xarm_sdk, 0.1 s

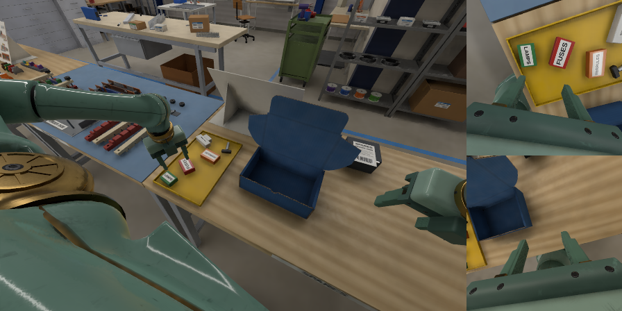R 407 -116 1120, 34 14 -93, 5 -99 -13, 60. L 312 435 970, 7 1 -100, 93 -36 7, 66. Base. Head 36 48. Camera 113 47 1424, 54 40 -74, 59 -81 0
right.set_servo_cartesian([406.5, -116.5, 1120.3, -172.1, -20.3, 0.1])
right.set_gripper_position(463)
left.set_servo_cartesian([311.6, 435.1, 970.5, 176.2, -2.1, 69.2])
left.set_gripper_position(509)
base.move(0.0, 0.0, 0.0)
head.move(36.3, 47.6)

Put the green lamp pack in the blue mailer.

right.set_servo_cartesian([406.6, -116.5, 1120.0, -172.1, -20.3, 0.1])
left.set_servo_cartesian([284.6, 470.4, 939.1, 180.0, 0.0, 84.1])
base.move(0.0, 0.1, 0.0)
